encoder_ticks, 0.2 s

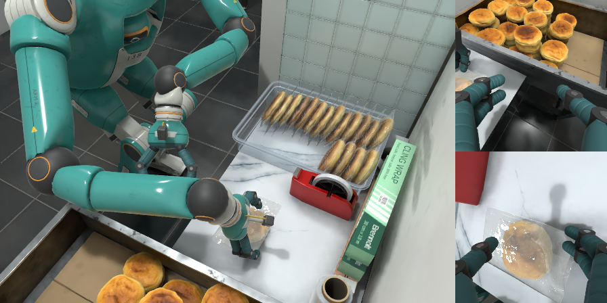R joints 63 57 -17 81 -104 75 -87, 620 -285 538, 21 41 -89, 28 -89 -35, 89, tips 0 -54 145, 12 53 147, -12 51 147. L joints 95 5 -69 89 -155 59 -51, 422 -325 615, 32 -69 -65, -90 -43 1, 70, tips 0 44 146, 12 -43 147, -12 -43 147. Torso joints 218. Camera 777 -659 1258, -33 57 -75, 88 48 -2
2767,2693,1853,2969,860,2903,1062,89,0,-54,145,12,53,147,-12,51,147,3129,2102,1263,3060,285,2717,1470,70,0,44,146,12,-43,147,-12,-43,147,218

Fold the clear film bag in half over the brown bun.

2765,2692,1853,2966,861,2902,1059,92,0,-54,146,12,53,147,-12,58,146,3129,2102,1263,3060,286,2716,1470,69,0,44,146,12,-43,147,-12,-44,147,218
